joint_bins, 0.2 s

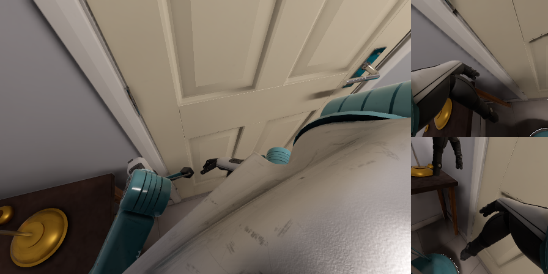R joints -46 37 -4 132 30 -27 30, 224 -197 50, 0 52 -86, 100 0 0, 96, tips 15 -12 123, 21 106 124, 4 106 125. L joints 23 -1 -64 115 -20 -106 57, 344 -41 130, 0 0 -100, -100 0 0, 96, tips 15 12 123, 21 -106 124, 4 -106 125. Torso joints 325. Base. Head -43 57. Camera 113 -47 626, 40 -36 -84, -68 -74 0

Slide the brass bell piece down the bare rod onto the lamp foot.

126 128 129 130 127 130 127 255 128 128 128 128 128 128 128 128 128 129 128 126 131 125 125 128 255 128 128 128 128 128 128 128 128 128 113 128 128 128 128 128
